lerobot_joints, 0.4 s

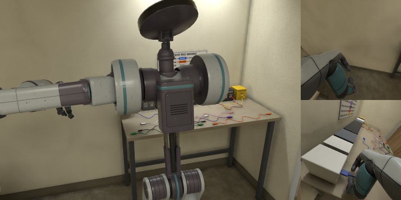R joints 80 -8 -82 39 41 -99 142, 842 82 48, 20 9 -98, -2 -100 -9, 11, tips 24 36 133, 26 80 135, 8 54 93. L joints 89 106 -95 137 44 -56 90, 440 497 214, 16 -20 -97, -79 -62 0, 11, tips 24 -36 134, 26 -81 135, 8 -54 93. Torso joints 556. Base. Camera -953 298 817, 91 -21 -36, -23 -97 -2
{"right_j1.pos": 79.5, "right_j2.pos": -7.5, "right_j3.pos": -81.8, "right_j4.pos": 38.8, "right_j5.pos": 40.7, "right_j6.pos": -98.6, "right_j7.pos": 141.9, "right_grip.pos": 9, "right_thumb_x.pos": 23.8, "right_thumb_y.pos": 36.0, "right_thumb_z.pos": 133.4, "right_index_x.pos": 25.9, "right_index_y.pos": 80.3, "right_index_z.pos": 135.4, "right_middle_x.pos": 8.3, "right_middle_y.pos": 54.3, "right_middle_z.pos": 92.9, "left_j1.pos": 89.5, "left_j2.pos": 106.1, "left_j3.pos": -95.2, "left_j4.pos": 136.9, "left_j5.pos": 44.2, "left_j6.pos": -56.4, "left_j7.pos": 89.9, "left_grip.pos": 9, "left_thumb_x.pos": 24.4, "left_thumb_y.pos": -36.0, "left_thumb_z.pos": 133.6, "left_index_x.pos": 25.8, "left_index_y.pos": -80.6, "left_index_z.pos": 135.3, "left_middle_x.pos": 8.3, "left_middle_y.pos": -54.5, "left_middle_z.pos": 93.1, "t1.pos": 556.3, "forward.pos": 0.0, "left.pos": 0.0, "turn_left.pos": 0.0}

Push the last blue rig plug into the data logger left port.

{"right_j1.pos": 81.6, "right_j2.pos": 0.8, "right_j3.pos": -84.8, "right_j4.pos": 56.0, "right_j5.pos": 45.8, "right_j6.pos": -104.7, "right_j7.pos": 147.6, "right_grip.pos": 9, "right_thumb_x.pos": 23.8, "right_thumb_y.pos": 36.5, "right_thumb_z.pos": 133.1, "right_index_x.pos": 25.8, "right_index_y.pos": 79.9, "right_index_z.pos": 135.3, "right_middle_x.pos": 8.0, "right_middle_y.pos": 54.7, "right_middle_z.pos": 92.9, "left_j1.pos": 89.5, "left_j2.pos": 93.7, "left_j3.pos": -96.1, "left_j4.pos": 137.7, "left_j5.pos": 39.5, "left_j6.pos": -62.6, "left_j7.pos": 97.7, "left_grip.pos": 9, "left_thumb_x.pos": 24.1, "left_thumb_y.pos": -35.2, "left_thumb_z.pos": 133.6, "left_index_x.pos": 26.2, "left_index_y.pos": -80.9, "left_index_z.pos": 135.3, "left_middle_x.pos": 8.1, "left_middle_y.pos": -53.9, "left_middle_z.pos": 93.2, "t1.pos": 556.6, "forward.pos": 0.0, "left.pos": 0.0, "turn_left.pos": 0.0}
